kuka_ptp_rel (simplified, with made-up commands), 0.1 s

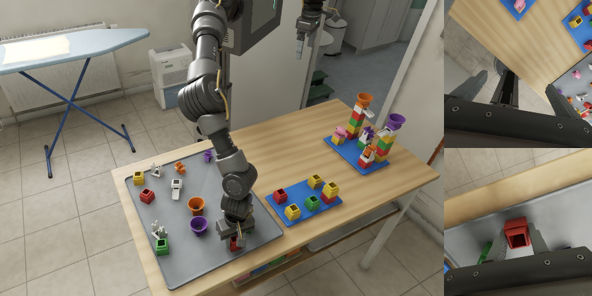R joints 66 62 -121 60 -38 13 -46, 400 -651 30, 0 0 -100, -59 -81 0, 37. L joints 122 -4 -97 126 -63 21 -137, 317 -12 412, 0 0 -100, 0 -100 0, 110. Torso joints 917. Base. Camera 657 -1144 953, -39 62 -68, 85 53 1

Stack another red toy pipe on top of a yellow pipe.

R: PTP_REL {A1 0.87, A2 0.55, A3 0.01, A4 1.07, A5 -0.72, A6 -0.51, A7 -0.03}
R: GRIP(26.8)
